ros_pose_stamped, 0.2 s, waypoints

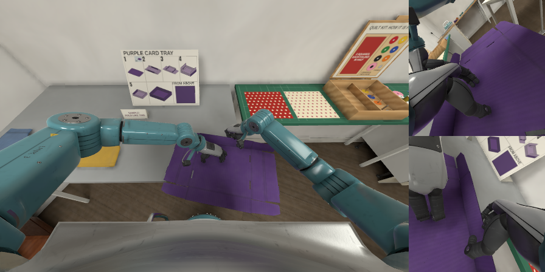R 477 -144 34, -17 -10 -98, 83 52 -20, 26, tips 16 18 106, 16 75 108, 6 43 75. L 393 -38 17, 0 -1 -100, -9 100 -1, 63, tips 15 -8 124, 22 -86 125, 4 -86 125. Base. Head 0 55. Camera 123 0 600, 57 0 -82, 0 -100 0
right_pose: {position: {x: 0.4768, y: -0.1440, z: 0.0342}, orientation: {x: -0.485, y: -0.869, z: 0.087, w: 0.051}}
right_gripper: {position: 0.0265}
right_thumb: {thumb_x: 0.0161, thumb_y: 0.0178, thumb_z: 0.1063}
right_index: {index_x: 0.0164, index_y: 0.0754, index_z: 0.1078}
right_middle: {middle_x: 0.0061, middle_y: 0.0431, middle_z: 0.0746}
left_pose: {position: {x: 0.3931, y: -0.0378, z: 0.0172}, orientation: {x: -0.044, y: 0.999, z: -0.003, w: 0.001}}
left_gripper: {position: 0.0628}
left_thumb: {thumb_x: 0.0150, thumb_y: -0.0083, thumb_z: 0.1244}
left_index: {index_x: 0.0215, index_y: -0.0859, index_z: 0.1249}
left_middle: {middle_x: 0.0042, middle_y: -0.0862, middle_z: 0.1251}
base: {forward: 0.0000, left: 0.0000, turn_left: 0.000}
head: {pan: 0.000, tilt: 0.961}

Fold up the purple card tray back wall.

right_pose: {position: {x: 0.4807, y: -0.1441, z: 0.0323}, orientation: {x: -0.484, y: -0.868, z: 0.093, w: 0.052}}
right_thumb: {thumb_x: 0.0160, thumb_y: 0.0176, thumb_z: 0.1062}
right_index: {index_x: 0.0156, index_y: 0.0758, index_z: 0.1079}
right_middle: {middle_x: 0.0061, middle_y: 0.0437, middle_z: 0.0746}
left_pose: {position: {x: 0.3935, y: -0.0359, z: 0.0098}, orientation: {x: -0.042, y: 0.999, z: -0.005, w: 0.001}}
left_gripper: {position: 0.0594}
left_thumb: {thumb_x: 0.0120, thumb_y: -0.0103, thumb_z: 0.1234}
left_index: {index_x: 0.0215, index_y: -0.0860, index_z: 0.1248}
left_middle: {middle_x: 0.0041, middle_y: -0.0850, middle_z: 0.1253}
